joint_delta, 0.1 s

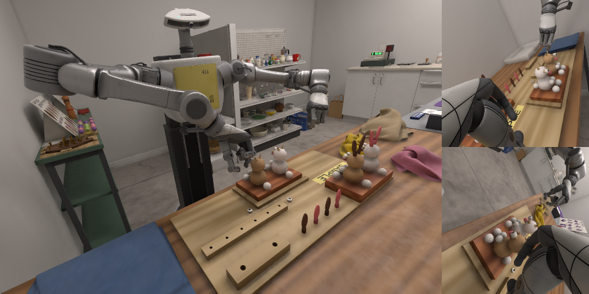R joints 87 67 -93 124 89 -30 -37, 594 -126 134, 40 2 -92, -20 98 -7, 12, tips 16 31 122, 18 71 124, 7 47 80, -11 43 71. L joints 20 76 -19 130 85 -50 8, 532 275 145, 1 -26 -97, -71 68 -18, 9, tips 17 -33 122, 18 -69 124, 7 -47 80, -11 -43 71. Torso joints 676. Base. Camera 1024 -452 441, -79 47 -39, 55 83 -9

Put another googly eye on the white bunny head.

R493500490476498532566501t500500500m500500500r500500500 L501500500500501500500499t499500500i500500500m500500500r500500499 B500500500
